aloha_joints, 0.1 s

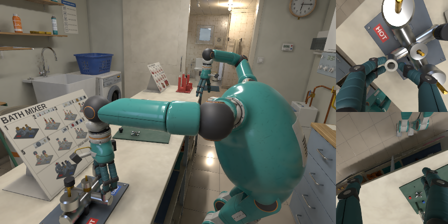R joints 138 93 -81 130 123 -96 -20, 345 -239 201, 0 -1 -100, 4 100 -1, 126, tips 0 -75 146, 12 74 147, -12 74 147. L joints 115 135 -99 97 -77 89 -31, 269 639 90, -4 0 -100, 95 -30 -4, 24, tips 0 21 146, 12 -20 147, -12 -20 147. Torso joints 400. Base. Camera -151 974 501, 50 -80 -33, -84 -54 5
[2.015, 2.348, -1.720, 1.697, -1.344, 1.558, -0.548, 0.19, 0.000, 0.021, 0.146, 0.012, -0.020, 0.147, -0.012, -0.020, 0.147, 2.407, 1.624, -1.411, 2.272, 2.144, -1.683, -0.345, 1.00, 0.000, -0.075, 0.146, 0.012, 0.074, 0.147, -0.012, 0.074, 0.147, 0.400, 0.000, 0.000, 0.000]

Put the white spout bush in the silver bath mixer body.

[2.027, 2.351, -1.713, 1.698, -1.347, 1.575, -0.546, 0.31, 0.000, 0.028, 0.146, 0.012, -0.029, 0.147, -0.012, -0.028, 0.147, 2.407, 1.625, -1.411, 2.272, 2.145, -1.683, -0.345, 1.00, 0.000, -0.075, 0.146, 0.012, 0.074, 0.147, -0.012, 0.074, 0.147, 0.400, 0.000, 0.000, 0.000]
